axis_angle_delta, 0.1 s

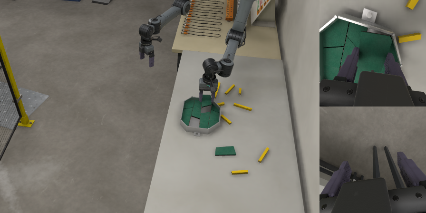R 491 -101 59, 0 0 -100, 0 -100 0, 94. L 435 400 71, 1 0 -100, -78 62 0, 52. Base. Camera 1488 1453 1301, -43 -61 -66, -82 57 1

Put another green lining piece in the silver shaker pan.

right position: 0.0 0.0 0.0
left position: 0.1 0.6 0.0; rotation: 0.00 0.00 -1.00 6.5; gripper: 4.2
base: 0.0 0.0 0.0
